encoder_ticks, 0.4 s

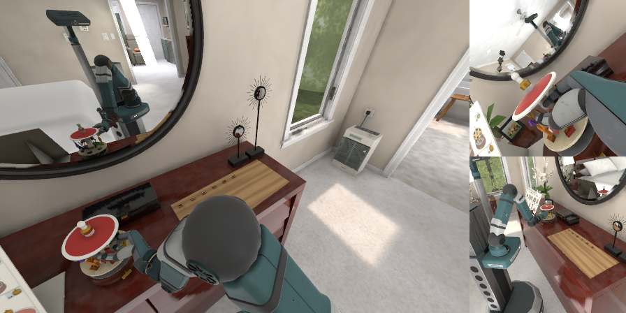R joints -67 31 129 -68 89, 265 561 148, -24 97 -4, 97 24 -1, 7, tips 15 31 125, 15 63 125, 6 44 74. Torso joints 489. Base. Camera 27 174 675, 80 0 -60, 0 -100 0
1290,2401,3518,1273,3064,7,15,31,125,15,63,125,6,44,74,489,0,0,2048

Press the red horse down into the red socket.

1283,2408,3500,1283,3064,7,15,31,125,15,63,125,6,44,75,489,0,0,2048
